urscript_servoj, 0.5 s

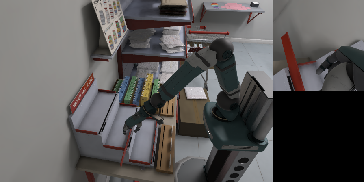R joints -15 17 120 -4 -11, 586 151 1059, 19 -7 -98, 90 40 15, 28, tips 15 17 124, 15 77 125, 6 44 74. Torso joints 689. Base. Camera 521 791 1845, 4 -78 -62, -100 -4 -1
servoj([-0.2644, 0.3045, 2.0989, -0.0669, -0.1931])
rq_move(180)
set_thumb([0.015, 0.017, 0.124])
set_index([0.015, 0.077, 0.125])
set_middle([0.006, 0.044, 0.074])
set_torso([0.689])
set_base([0.000, 0.000, 0.0000])

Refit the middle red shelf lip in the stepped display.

servoj([-0.2123, 0.3529, 2.0800, -0.0621, 0.4048])
set_thumb([0.014, 0.016, 0.124])
set_base([0.000, 0.000, -0.0004])
